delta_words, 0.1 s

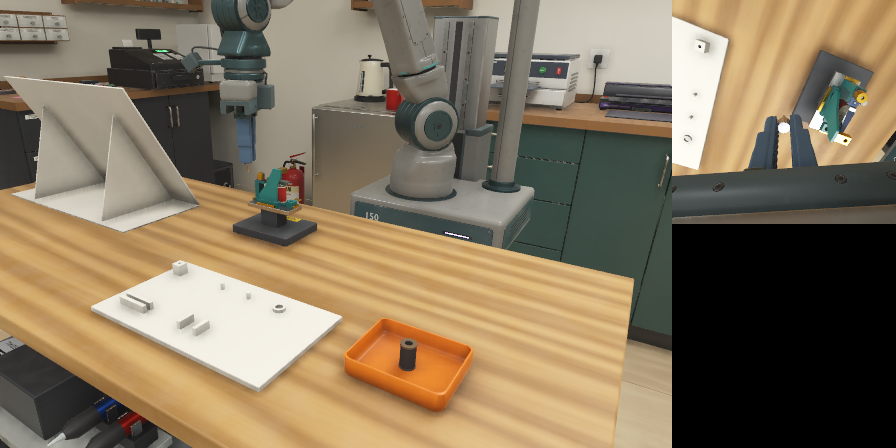R -145 183 796, -1 100 -1, 10 1 99, 11. Base. Camera 353, 0 36 93, 100 -1 0

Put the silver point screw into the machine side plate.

R right 29 up 11 away 37 ccw 3 close 11 B500500500
